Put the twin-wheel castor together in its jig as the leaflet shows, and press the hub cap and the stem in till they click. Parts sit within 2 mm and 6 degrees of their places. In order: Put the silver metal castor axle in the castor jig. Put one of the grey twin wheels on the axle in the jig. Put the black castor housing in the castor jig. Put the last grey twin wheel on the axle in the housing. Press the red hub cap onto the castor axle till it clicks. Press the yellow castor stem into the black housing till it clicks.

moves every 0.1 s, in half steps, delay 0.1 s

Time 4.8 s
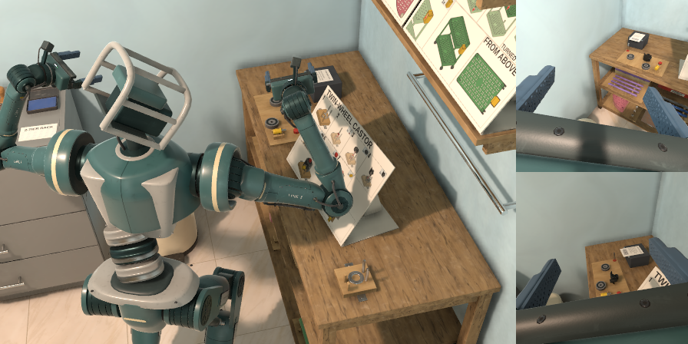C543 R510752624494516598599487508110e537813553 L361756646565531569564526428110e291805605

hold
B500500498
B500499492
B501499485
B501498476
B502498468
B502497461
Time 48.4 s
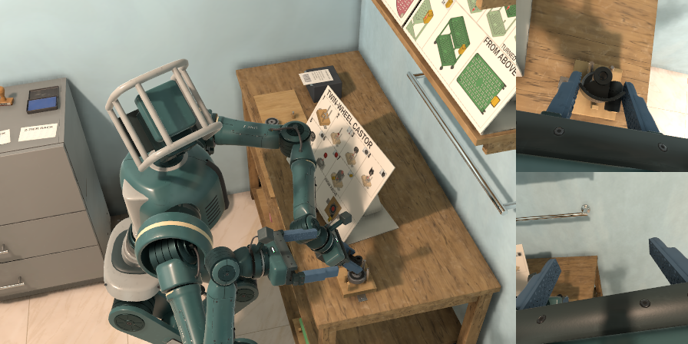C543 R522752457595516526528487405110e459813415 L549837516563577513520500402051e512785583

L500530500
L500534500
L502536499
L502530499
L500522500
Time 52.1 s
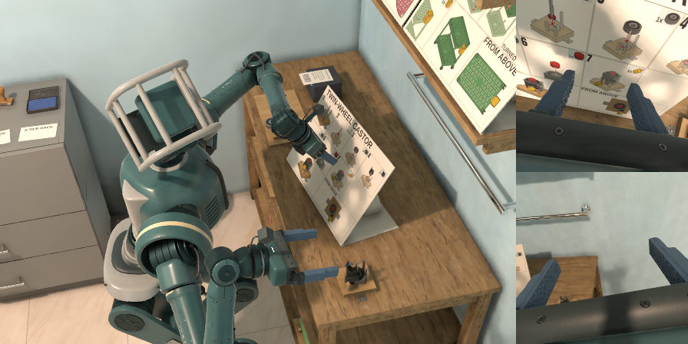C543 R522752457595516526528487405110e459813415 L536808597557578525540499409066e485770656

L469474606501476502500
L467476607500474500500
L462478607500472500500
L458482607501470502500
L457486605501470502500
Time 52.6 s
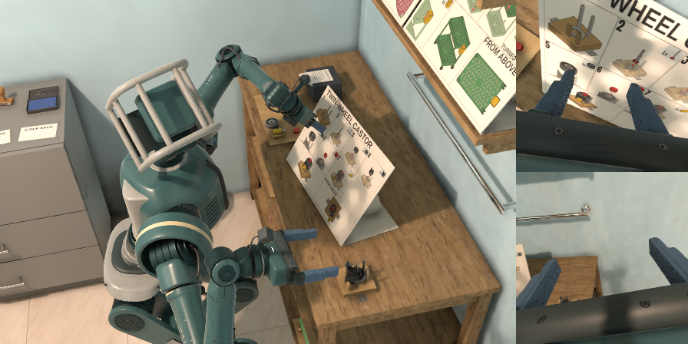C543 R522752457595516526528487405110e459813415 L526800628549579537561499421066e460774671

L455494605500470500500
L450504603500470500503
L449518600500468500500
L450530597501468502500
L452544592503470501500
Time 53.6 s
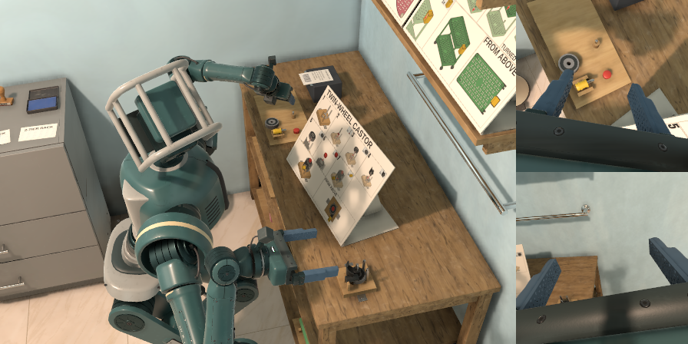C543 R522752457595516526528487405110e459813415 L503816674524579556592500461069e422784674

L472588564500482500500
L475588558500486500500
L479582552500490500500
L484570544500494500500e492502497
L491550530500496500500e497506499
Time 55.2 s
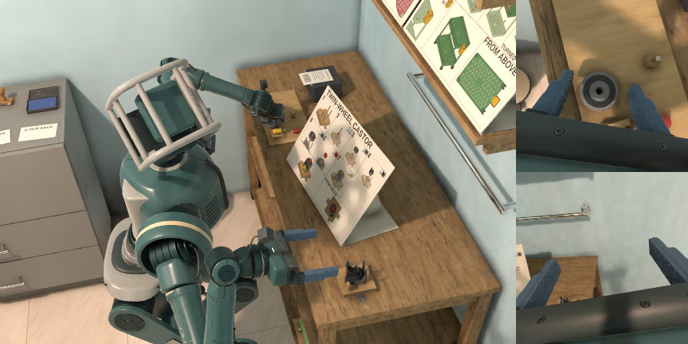C543 R522752457595516526528487405110e459813416 L495852695514579560597500476069e417784673

L500512500
hold
hold
L499500498500500500460
L499500498500500500460
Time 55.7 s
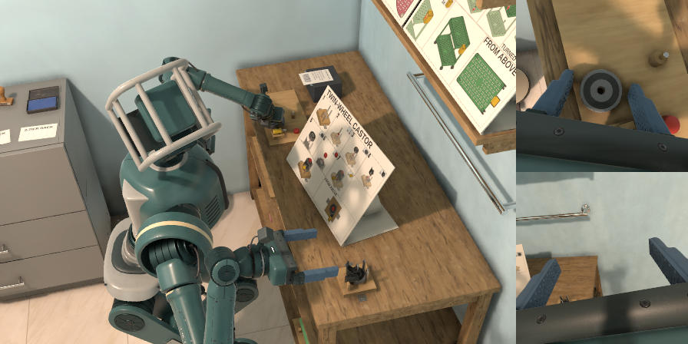C543 R522752457595516526528487405110e459813416 L495855695514579560597500476069e418784673

L500500500500500500460
L500500500500500500460
L500500500500500500460
L500500500500500500490
L500500500500500500490
L500500500500500500490
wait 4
L500484500
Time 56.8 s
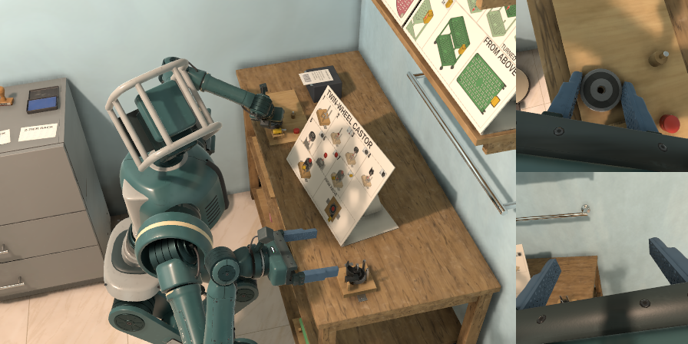C543 R522752457595516526528487405110e459813416 L495855695514579560597500476049e418784673

L502466499
L504442494
L505424487
L511410474500502500500e495506498
L519404462500504500500e505508502
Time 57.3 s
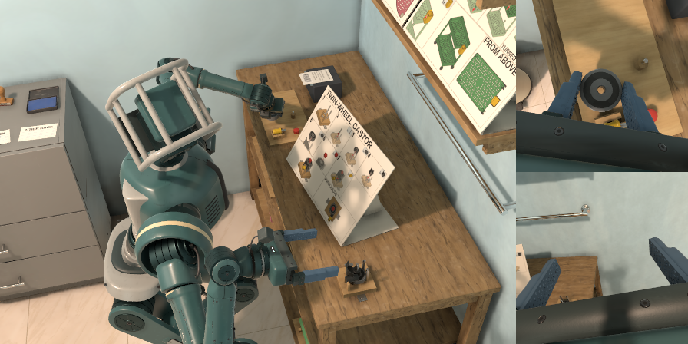C543 R522752457595516526528487405110e459813416 L495842693514579559597500476049e415784672

L526406452500508500500e524504505
L531412444501512502500e536500509
L534420436501518502500
L539424427500522500500
L540432420498524501500
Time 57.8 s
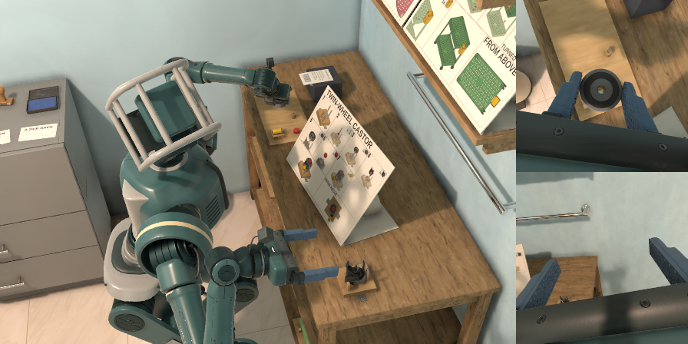C543 R522752457595516526528487405110e459813415 L503818678521579557594500466049e421785674

L541438416498526501500
L541446411498530501500
L541452407498532501500
L541460401498532501500
L540468399498534501500
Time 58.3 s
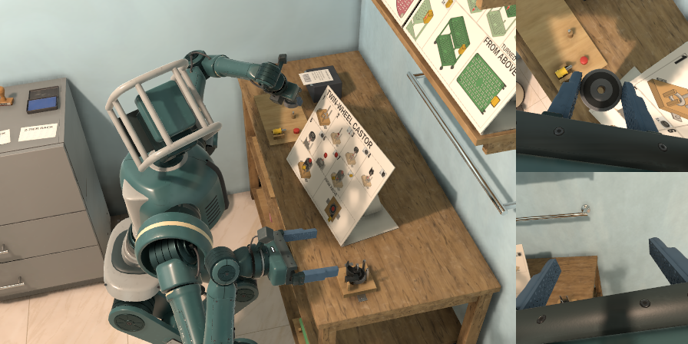C543 R522752457595516526528487405110e459813415 L514804655534580549582500443049e438780675

L539476397498534501500
L538480395500534500500e578464480
L538486393500532500500e581464475
L538490393498532501500
L537498391498532501500
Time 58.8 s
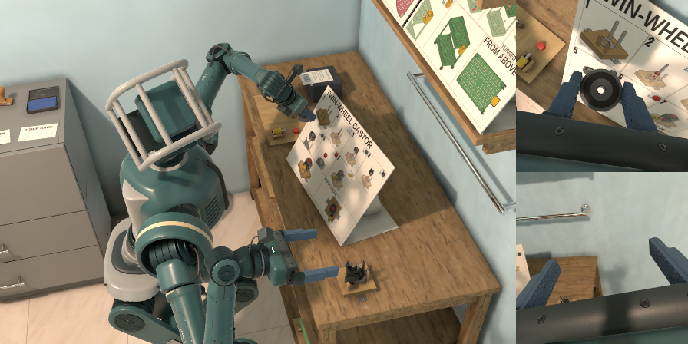C543 R522752456595516526528487405110e459813415 L524798628546580537562500421049e459772671

L535502392500530500500
L534506390500526500500
L533512393498524501500e577480446
L533516393497524499500
L531518394499522498500
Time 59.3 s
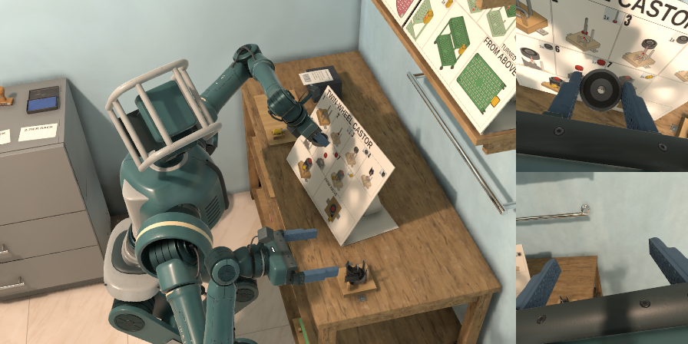C543 R522752457595516526528487405110e459813415 L534800597554581523539500408049e484766656

L531524394499518498500
L532528395500516500500
L531530398499514498500e559498419
L531532398499512498500
L530536401499510498500
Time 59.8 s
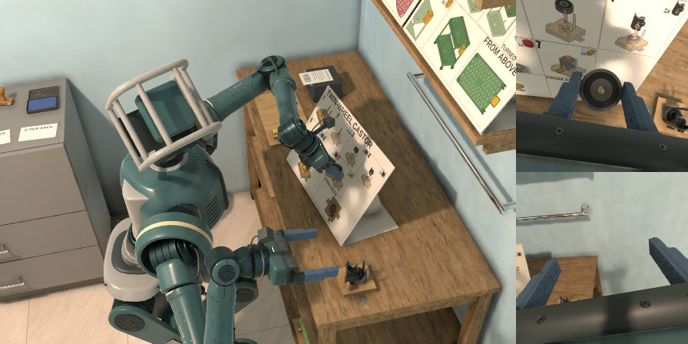C543 R523752457595517526528487405110e459813415 L542806572557580516527500404049e498766640

L532540400499508498500
L531542403501506497500
L531544404501506497500
L532546406
L535550407498502496500
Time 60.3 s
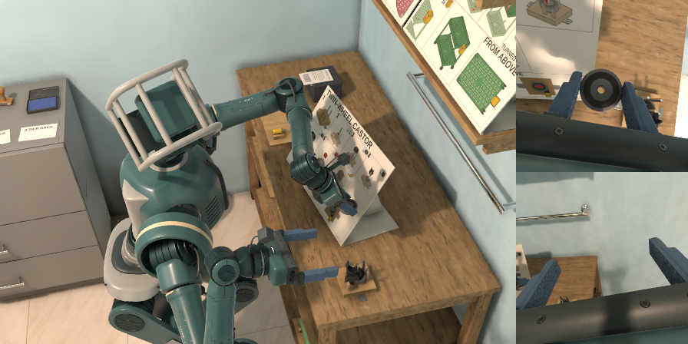C543 R522752457595516526528487405110e459813415 L550817547559580513521501402049e510770616

L536552409
L535552414
L533548423
L529542434
L522532454
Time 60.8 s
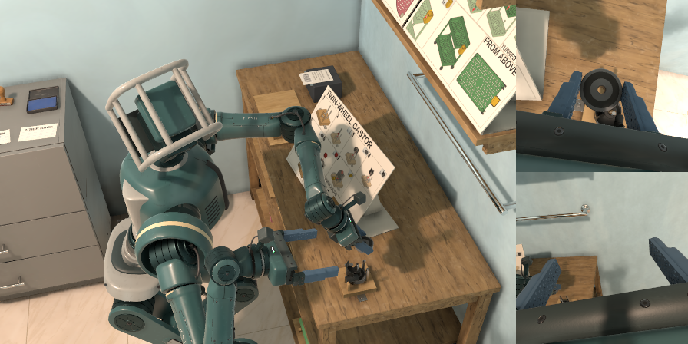C543 R522752456595516526528487405110e459813415 L558830525560579513521500402049e513778593

L514520472
L508510488
L503504497
hold
hold
hold
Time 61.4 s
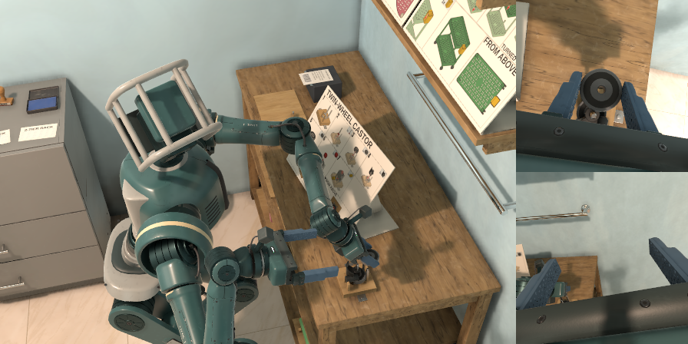C543 R522752457595516526528487405110e459813415 L561834519560579513521500402049e512781585

hold
L484500498
L469502493
L460504493
L465508493501500502500
L477514497
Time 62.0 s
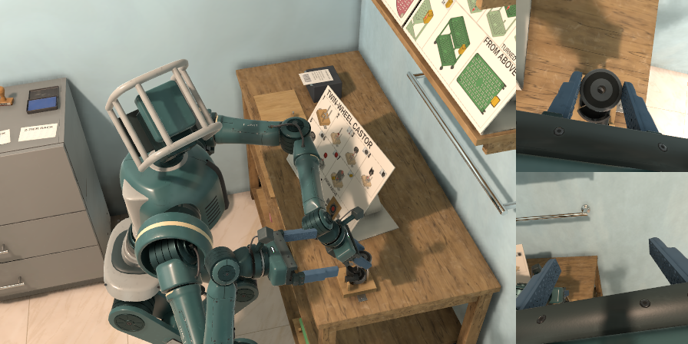C543 R522752457595516526528487405110e459813415 L555835518560579513521500402049e512782585

L490520498
L497526499
L499526498
L500524500
L500520500
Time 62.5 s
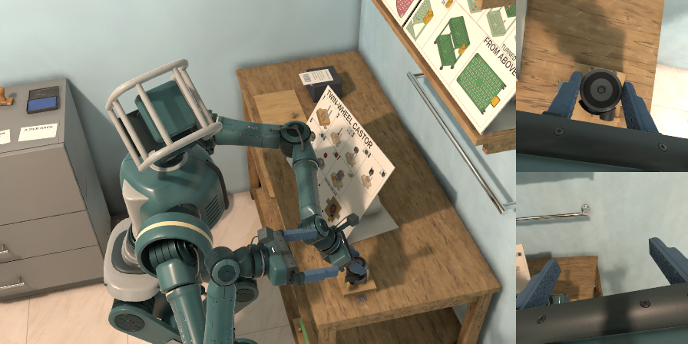C543 R522752457595516526528487405110e459813415 L553841518560579513521500402049e512785584

L500512500
Le500494500
L500500500
hold
L500500500500500500513
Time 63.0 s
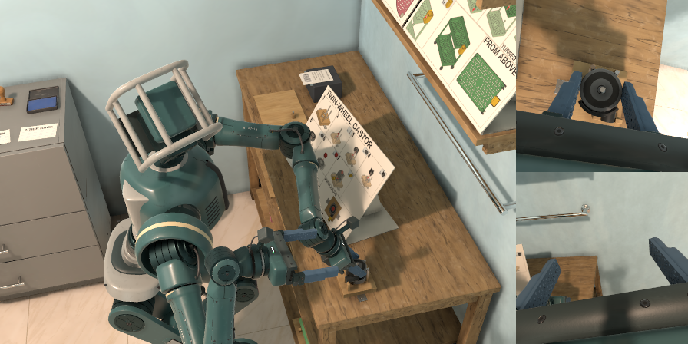C543 R522752457595516526528487405110e459813415 L553842518560579513520500402049e512785584

hold
hold
hold
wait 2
L500486500
L500468504
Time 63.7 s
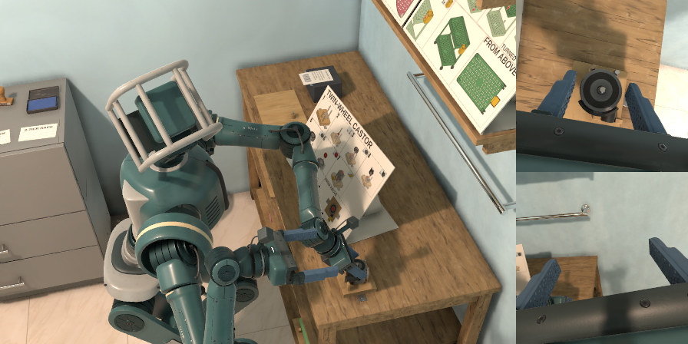C543 R522752457595516526528487405110e459813415 L553842518560579513520500402062e512784584

L498446516
L496432532
L494430559
L493438581
L492448594
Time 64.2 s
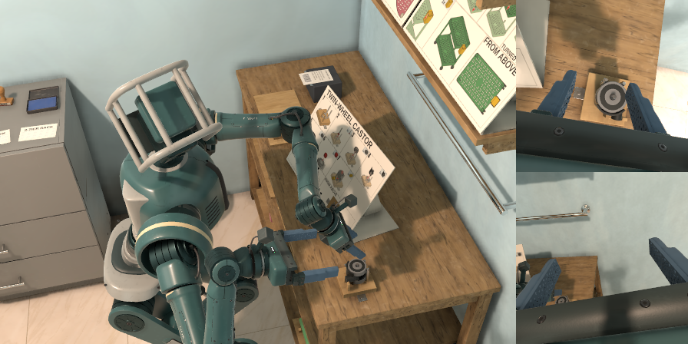C543 R522752457595516526528487405110e459813415 L551826529560579512520500402062e513776596

L488454600
L486460601501500502500
L485462604
L483466605501500502500
L483468605501500502497e460484606
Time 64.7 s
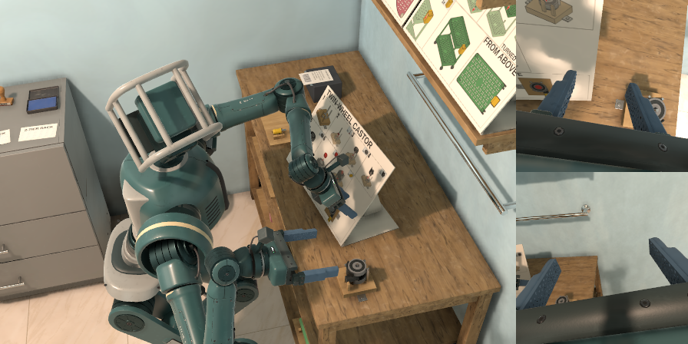C543 R522752457595516526528487405110e459813415 L548816552560579512520500402062e509771618

L481472605e452486603
L481472604501500502497e444488599
L479472604e435496599
L477474605500500500497e427500594
L475476606e418504589
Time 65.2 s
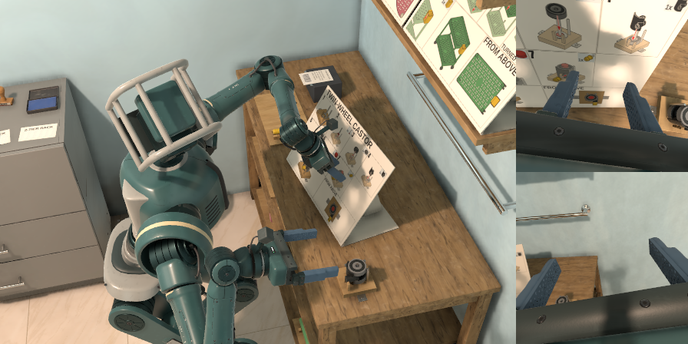C543 R522752457595516526528487405110e459813415 L542808582559580512519500402053e492768649

L474476604e412506580
L473478602
L472480603501500502495
L470482604500500500500
L468484605500498500497
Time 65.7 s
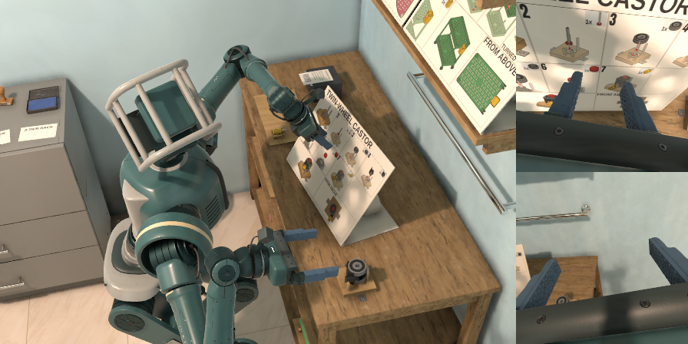C543 R522752457595516526528487405110e459813415 L535803607559580511519500402048e473771665

L467486603502498499500
L465490603502498499500
L463494604501498497500
L463502602499498498495
L462510601501496497500
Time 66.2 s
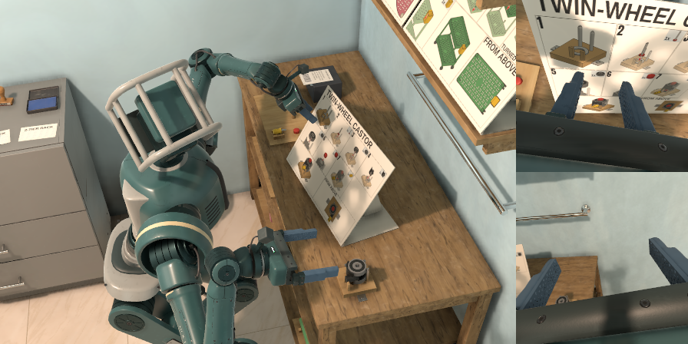C543 R522752457595516526528487405110e459813415 L526800634560579512520500402041e443778675

L461518599e397534491
L465532597501498497500
L468544594499498498500
L473562585501496497500
L480570578
